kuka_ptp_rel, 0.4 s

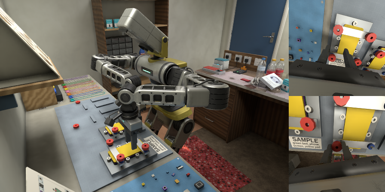R joints 101 -12 -96 94 -79 80 -91, 277 138 928, 0 0 -100, 28 -96 0, 29. L joints 113 69 -108 112 -81 90 -140, 396 314 965, 1 0 -100, -4 -100 0, 41. Torso joints 374. Base. Camera 648 832 1425, -48 -77 -42, -84 54 -3

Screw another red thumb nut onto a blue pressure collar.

R: PTP_REL {A1 2.49, A2 -0.14, A3 -1.86, A4 0.24, A5 2.28, A6 -2.75, A7 49.19}
R: GRIP(21.2)
